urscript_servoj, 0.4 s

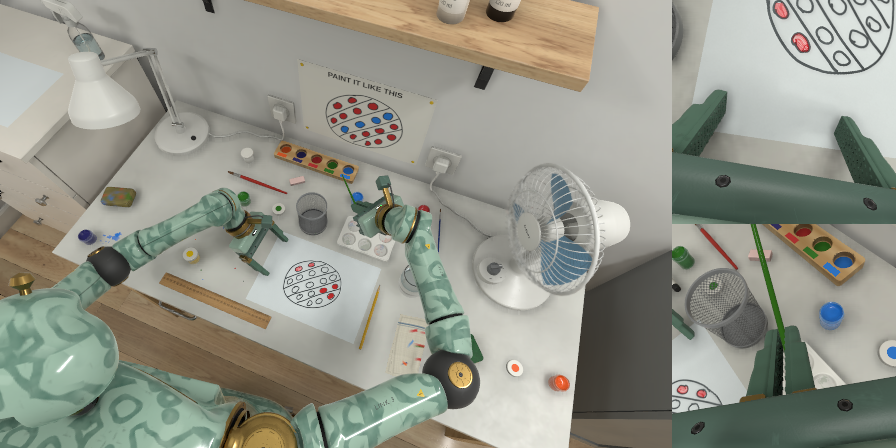R joints 96 62 -81 88 -83 54 -50, 662 -285 883, 48 58 -66, 77 -64 0, 5. L joints 70 5 -56 78 100 -99 -14, 535 -87 766, -11 -54 -84, -98 20 0, 96. Torso joints 179. Base. Camera 192 -323 1700, 45 9 -89, 22 -98 1
servoj([1.6680, 1.0840, -1.4161, 1.5365, -1.4474, 0.9351, -0.8701]) # right
rq_move(244) # right
servoj([1.2182, 0.0894, -0.9833, 1.3686, 1.7477, -1.7236, -0.2470]) # left
rq_move(33) # left
set_torso([0.179])
set_base([0.000, 0.000, 0.0000])

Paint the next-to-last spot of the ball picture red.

servoj([1.7165, 1.0530, -1.4856, 1.3420, -1.7001, 0.6611, -0.2942]) # right
rq_move(254) # right
servoj([1.2137, 0.0870, -0.9867, 1.3584, 1.7395, -1.7219, -0.2532]) # left
set_base([0.000, 0.000, -0.0004])
